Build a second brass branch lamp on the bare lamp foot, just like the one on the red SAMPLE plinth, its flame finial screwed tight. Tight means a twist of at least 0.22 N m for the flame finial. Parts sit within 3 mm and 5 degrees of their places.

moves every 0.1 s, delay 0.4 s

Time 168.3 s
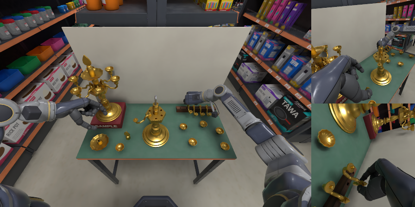C547 R548642385500584554400500501001t515534624i516556625m507544567r490540560l479540554e594596286 L443593319552585493459518411032t515486624i515421625m506457574r490460566l479461559e376592238 E500547

R468467452498497500500e511491493
R468467452498497500500m500501499r500502499e508489497
R468468452497497500500e507488501
R469467452e504487506
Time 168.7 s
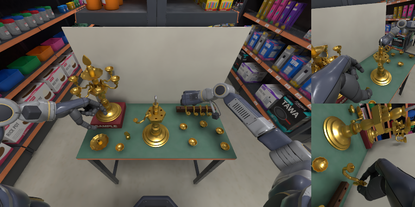C547 R538629369499585553400500498001t515534624i516556625m507544564r490541557l478541552e601594279 L443593319552585493459518411032t515486624i515421625m506457574r490460566l479461559e376592238 E500547

R469469454498498500500e501486511
R469474462498498500500e496485517
R469480473498498500500e491486522
R470487485498499500500e485488526
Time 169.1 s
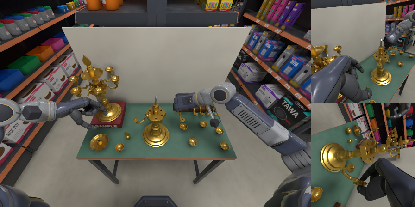C547 R523615348497586550400500494001t515534624i516556625m507545563r490543556l478541551e605589277 L443593319552585493459518411032t515486624i515421625m506457574r490460566l479461559e376592238 E500547

R470494496e481492526
R473501506499501501500e480497522
R478505510499502500500e483498518
R488503507
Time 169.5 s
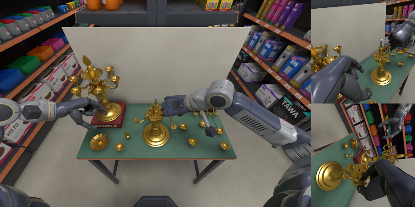C547 R509603332496588548400500492001t515534624i516556625m507545562r490543556l478541551e604583284 L443593319552585493459518411032t515486624i515421625m506457574r490460566l479461559e376592238 E500547

R496500501
R501499499t505528487
hold
R501500499500500501500
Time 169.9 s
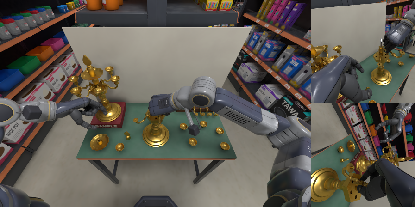C547 R498603334497589546400500493001t514534624i516556625m507545562r490543556l478541551e595580294 L443593319552585493459518411032t515486624i515421625m506457574r490460566l479461559e376592238 E500547

hold
R501500499500501501500
R501500499499502501500
R500500499499502501500
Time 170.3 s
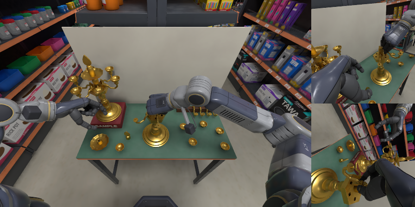C547 R497603334497589546400501493001t515534624i516556625m507545562r490543556l478541551e594580295 L443593319552585493459518411032t515486624i515421625m506457574r490460566l479461559e376592238 E500547

R500500499
R500500498500501501500
R501501499499502501500
R501503499
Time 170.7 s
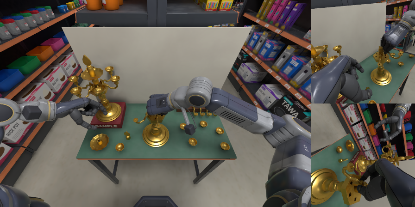C547 R497604334497589546400499495001t515534624i516556625m507545562r490543556l478541551e595581294 L443593319552585493459518411032t515486624i515421625m506457574r490460566l479461559e376592238 E500547

R500504499500500501500
R500505499
R501506499
R501506498
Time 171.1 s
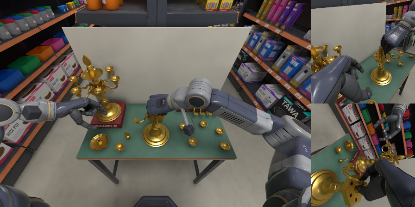C547 R496604334497589545400498497001t515534624i516556625m507545562r490543556l478541551e595582294 L443593319552585493459518411032t515486624i515421625m506457574r490460566l479461559e376592238 E500547

hold
R501500499
hold
hold
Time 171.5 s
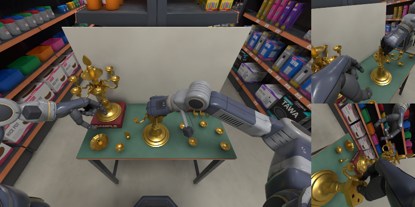C547 R496607334496589545400497497001t515534624i516556625m507545562r490543556l478541551e595584293 L443593319552585493459518411032t515486624i515421625m506457574r490460566l479461559e376592238 E500547

R500503499
R500506499500501500500
R499505499500505500500
R497501498500510500500
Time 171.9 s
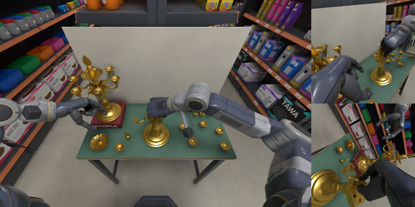C547 R496608334496589545400497497001t515534624i516556625m507545562r490543556l478541551e595584292 L443593319552585493459518411032t515486624i515421625m506457574r490460566l479461559e376592238 E500547

R494500498500517500500
R492499499500522500500
R491499500500524500500e477499518
R490499502500525500500e473497520
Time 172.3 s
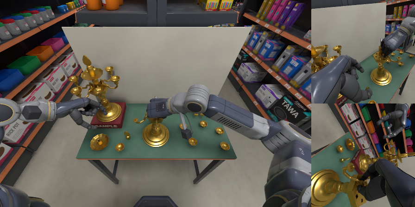C547 R496610334497589545400497500001t515534624i516556625m507545562r490543556l478541551e594586292 L443593319552585493459518411032t515486624i515421625m506457574r490460566l479461559e376592238 E500547

R491499503500525500500
R492499503501525500500
R493499503501525500500
R493499504500525500500
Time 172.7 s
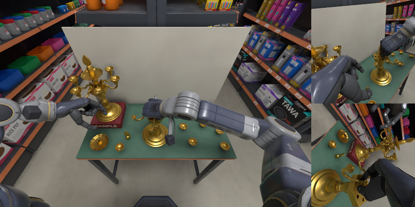C547 R494610335511589543405497530001t514534623i516555625m507545562r490543556l478541551e587586298 L443593319552585493459518411032t515486624i515421625m506457574r490460566l479461559e375592238 E500547

R493499506500525500500
R494499506501524500500t507529487i506473486
R496499505501520500500
R498499503500514500500e482495505
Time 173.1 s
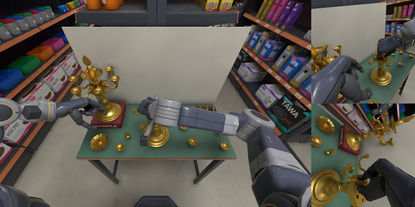C547 R491610336527589536422497563001t514534623i516555625m507545562r490543556l478541551e573586306 L443593319552585493459518411032t515486624i515421625m506457574r490460566l479461559e376592238 E500547

R499499501500507500500
hold
hold
Rt503515495i502486494
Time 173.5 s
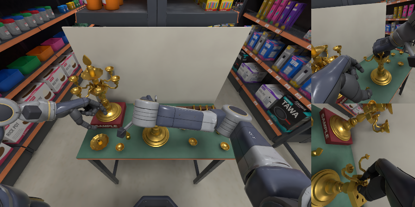C547 R489610338537589525448497586001t515534623i516555625m507545562r490543556l478541551e559585310 L443593319552585493459518411032t515486624i515421625m506457574r490460566l479461559e376592238 E500547

Rt499500500i500499500
Rt500498500i500501500
Rt501498500i500503500
Rt501497500i500504500
